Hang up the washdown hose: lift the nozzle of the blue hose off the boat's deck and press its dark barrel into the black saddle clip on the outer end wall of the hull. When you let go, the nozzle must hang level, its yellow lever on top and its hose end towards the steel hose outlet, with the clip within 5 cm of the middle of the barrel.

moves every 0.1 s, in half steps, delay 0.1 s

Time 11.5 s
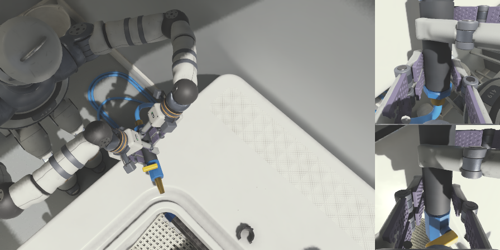C565 R488768352549587511582450530037e406734307 L486768365452585479419448474037e506731443

hold
hold
hold
hold
hold
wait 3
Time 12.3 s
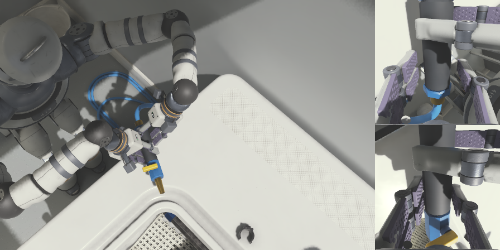C565 R488768352548587511582451530037e406734307 L486768365452585479419448474056e506731443

L511480505
L523458511
L534438517500498500500
R496498503 L535432519502498501519
R485502508502510501500 L530442521503496504500
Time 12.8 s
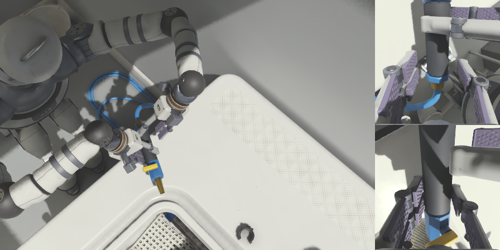C565 R488768352548587511582451530037e406734307 L491759368452585479419448473056e505729443

R471506519500522504500 L519458520504496506500
R453514532500538509500e507480512 L507480512
R439518543501548512500e514480520 L502492505
R431520546500554513500e518476527
R427522549500556513500e524474537
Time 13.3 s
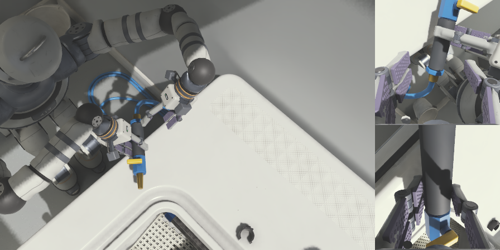C565 R477771358545589497589456506037e407730309 L495751371450584479421446471075e505726444

R428520547498556513500e529472545
R428522547498556513500e529478545
R428536538501554512500e527492540
R430554530503552508500e523508529
R437574509504544502500e514526507
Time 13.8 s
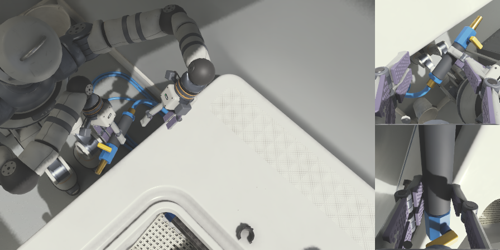C565 R459779369529593477585464462037e414725320 L495751371450584479421446471075e505726444

R448586492504534497500e507540490
R453596482504530495500
R456596481505528494500
R456596481504526493500e501552485 L500500500
R457596479499524493500e503556490 Le497494501
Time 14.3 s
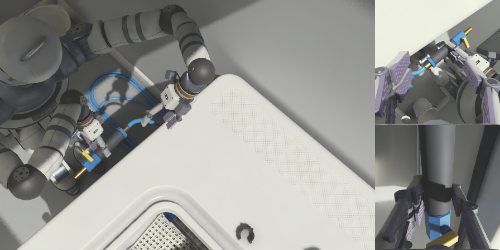C565 R446802367525593472570463439037e416734319 L495751371450584479421446471075e505726444

R462598477494516490500e508556502
R469594476489506486500e510552512
R474588476486498487500
R482572478486496487500
R488552483489498490500
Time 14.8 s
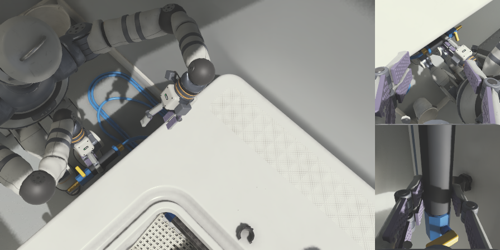C565 R438826361533587464560451437037e418748319 L495751371450584479421446471075e504725444

R492534489492498494500
R495516496
R498504499498500499500
hold
hold
hold
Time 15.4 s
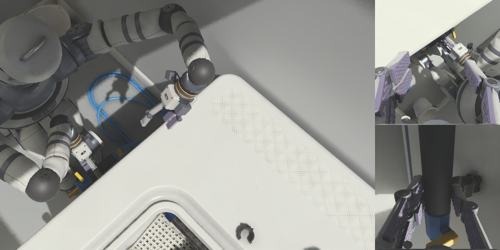C565 R437833359537584460560446441037e420752322 L495751371450584479421446471075e504725444

R494502490
R485506481
R478510472501504498500
R474512467e480508472
R477512464
R482512464
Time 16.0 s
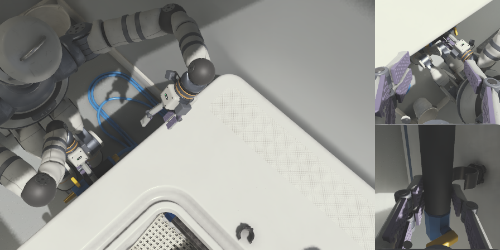C565 R433834354537584460558446440037e417753318 L495751371450584479421446471075e504725444

R495506469500502500500
R507502477
R514500480
R518498482
R518498482
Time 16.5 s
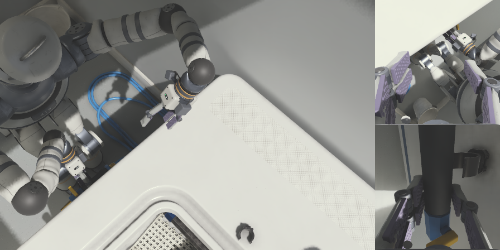C565 R432836346537584460558446440037e413751313 L495751371450584479421446471075e504725444

R517498484
R517498484
R516498486
R519498480
R522498477
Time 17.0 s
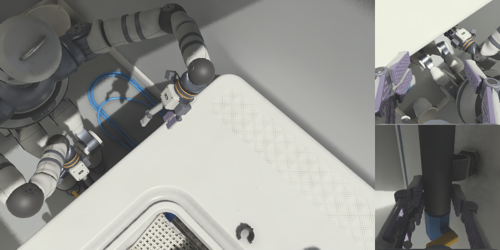C565 R436836343536585461560447440037e411748311 L494751371450584479421446471075e504725444

R525498472
R528498471
hold
R508496493498504495500
R502498501
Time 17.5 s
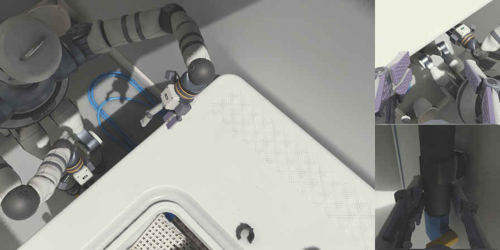C565 R439836339536585461560447440037e410746309 L494751371450584479421446471075e504725444

R498500504
R497500505
hold
hold
R498500504501500498515
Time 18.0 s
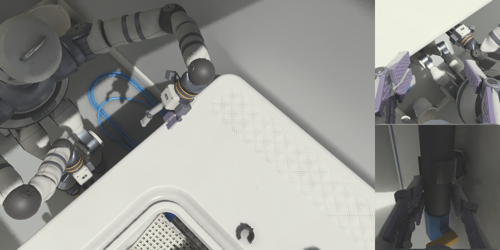C565 R439836339537584460558445439037e410747310 L495751371450584479421446471075e504725444

hold
hold
hold
hold
R499500506502500501500
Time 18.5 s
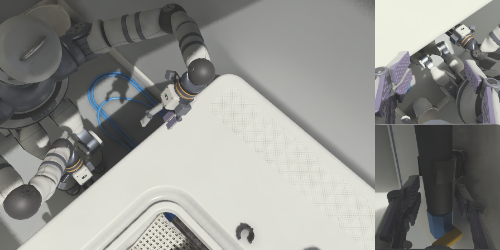C565 R439836339537584460558445439052e410747310 L495751371450584479421446471075e504725444

R497494505
R492484507e498496499
R486468515e500486500
R480452523e503476504
R475442528e504472506
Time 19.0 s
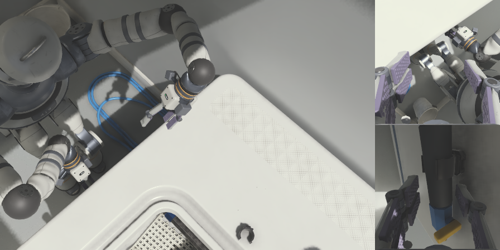C565 R437832342537584460558446439052e410746309 L495751371450584479421446471075e504725444

R472440529
R476446526500502500528
R480456522
R486470515
hold
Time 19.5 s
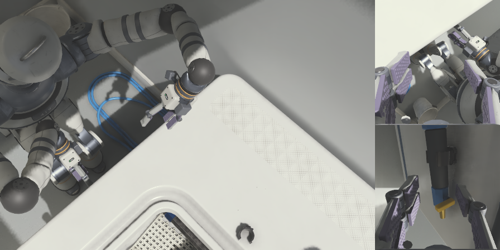C565 R431818348537584460557446439052e411738311 L495751371450584479421446471075e504725444

hold
hold
hold
hold
hold
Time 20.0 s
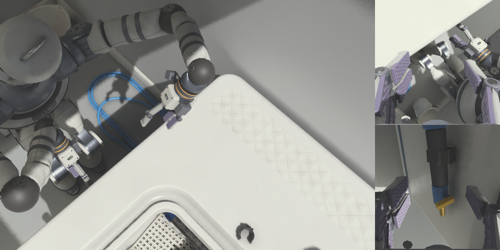C565 R431818349537584460557446439080e412737312 L495751371450584479421446471075e504725444

hold
hold
hold
hold
hold
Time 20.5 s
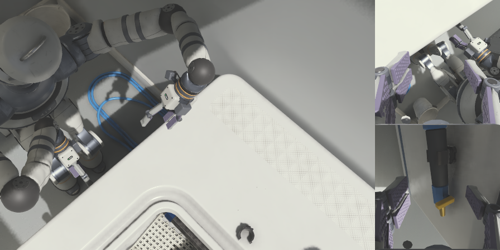C565 R431818349537584460557446439080e412738312 L495751371450584479421446471075e504725444

done
